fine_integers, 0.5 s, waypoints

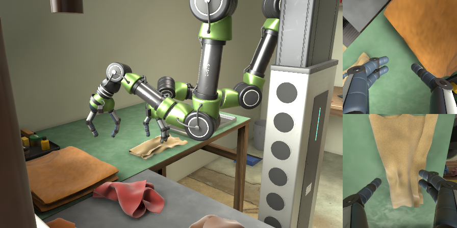R 431 146 48, -1 0 -100, -100 -2 1, 80, tips 0 -49 145, 12 48 146, -12 48 146. L 446 393 131, 0 -1 -100, 68 74 -1, 48, tips 0 33 145, 12 -32 147, -12 -32 146. Base. Camera -468 974 534, 66 -68 -30, -72 -69 -1
43085,14594,4780,22386,-21959,-46,7992,0,-4895,14519,1152,4792,14648,-1151,4821,14642,44561,39255,13120,11402,29244,-119,4789,0,3312,14539,1151,-3188,14657,-1152,-3187,14627,0,0,0

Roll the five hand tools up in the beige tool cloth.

43158,13533,5394,22461,-22033,-7,7961,0,-4903,14513,1151,4787,14629,-1152,4832,14633,44385,36336,11249,13326,28473,-23,7982,0,4882,14537,1152,-4790,14660,-1151,-4829,14630,10,-3,-1
